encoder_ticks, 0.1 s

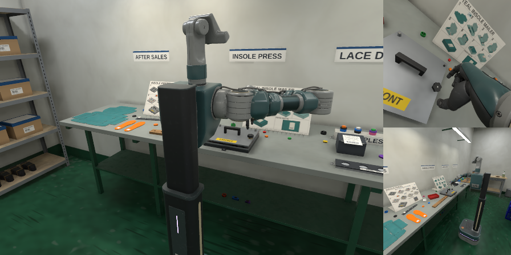R joints 85 50 -91 128 47 -82 83, 489 -95 135, 0 0 -100, 100 -3 0, 42, tips 15 8 124, 15 86 125, 7 44 74, -10 40 66, -22 39 59. Torso joints 715. Base. Camera -743 -427 603, 81 47 -35, 48 -87 -4
3016,2618,1008,3499,2586,1119,2989,42,15,8,124,15,86,125,7,44,74,-10,40,66,-22,39,59,715,0,0,2048

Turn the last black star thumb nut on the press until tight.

3054,2637,1044,3571,2647,1059,3007,45,15,6,124,15,88,125,7,44,73,-10,40,66,-21,40,59,715,0,0,2048
